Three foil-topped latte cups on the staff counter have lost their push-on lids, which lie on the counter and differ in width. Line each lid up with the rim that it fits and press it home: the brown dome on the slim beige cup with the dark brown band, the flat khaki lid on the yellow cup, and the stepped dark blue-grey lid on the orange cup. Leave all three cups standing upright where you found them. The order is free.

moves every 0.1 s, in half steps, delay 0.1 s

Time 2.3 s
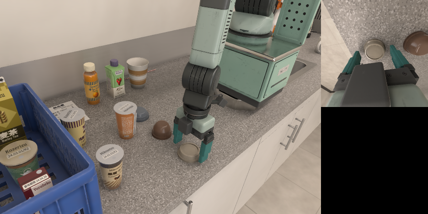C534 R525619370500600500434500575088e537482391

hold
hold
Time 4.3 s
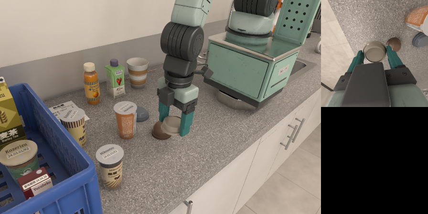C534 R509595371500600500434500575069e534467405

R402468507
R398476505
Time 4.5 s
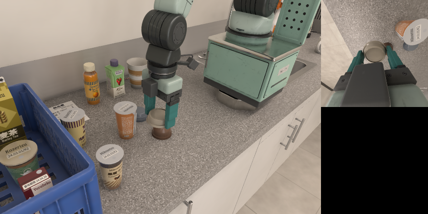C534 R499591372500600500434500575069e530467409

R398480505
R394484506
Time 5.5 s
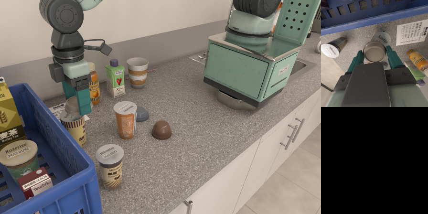C534 R446586375501600500434500575069e507491416

R466510501
R484506500
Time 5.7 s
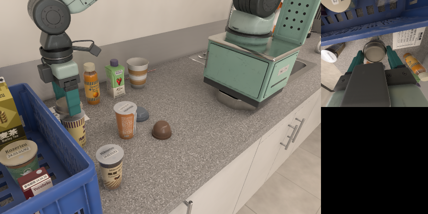C534 R441587376500600500434500575069e504497416

hold
R500500500
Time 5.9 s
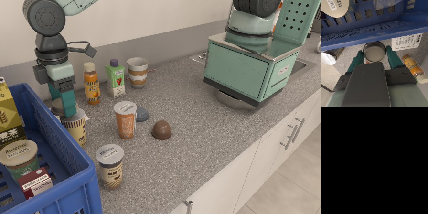C534 R439588376500600500434500575069e503500416

hold
hold
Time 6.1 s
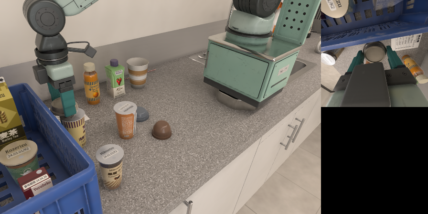C534 R439588376500600500434500575069e503500416

hold
R509506503
R515512506
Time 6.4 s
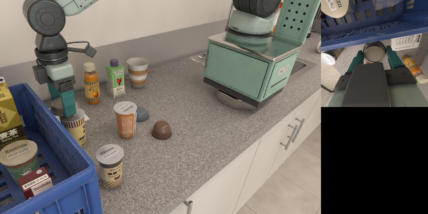C534 R439588376500600500434500575069e503500416

R517514507
R513514506
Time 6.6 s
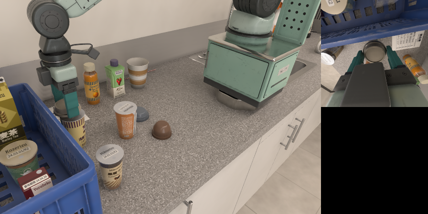C534 R441590376500600500434500575069e503498416

R509514505
R505512503
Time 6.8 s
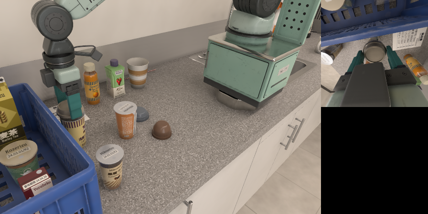C534 R442591377500600500434500575069e504497417

R502510502
R502510500
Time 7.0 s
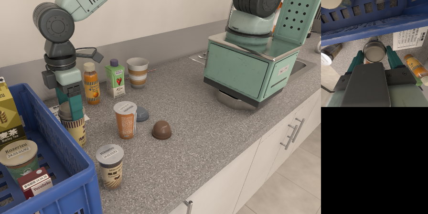C534 R442592377500600500434500575069e504497417

R500510500
R500508500
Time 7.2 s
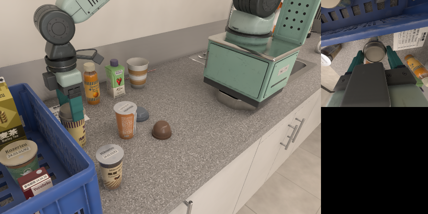C534 R442593377500600500434500575069e504497416

R500508500
R500508500
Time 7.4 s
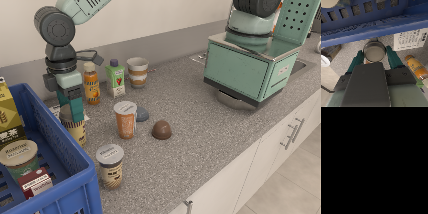C534 R442594377500600500434500575069e503498416

R502510500
R502512500
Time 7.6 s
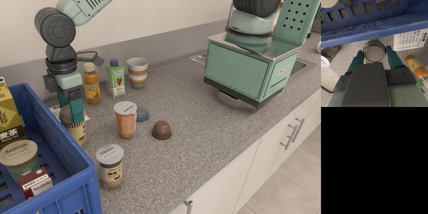C534 R442595377500600500434500575069e503498416

R504516501
R504522501
